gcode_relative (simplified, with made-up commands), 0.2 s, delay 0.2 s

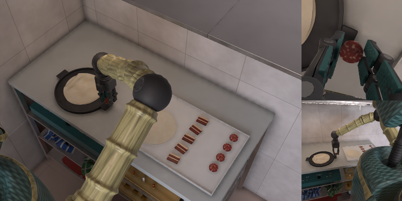R 717 142 72, -1 -1 -100, 2 -100 1, 35. Camera -16 -600 1340, 51 35 -78, 55 -83 -1

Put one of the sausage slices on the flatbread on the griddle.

G91 G1 X4.4 Y47.1 Z-0.8 A0.0 B0.0 C0.0 S35.1
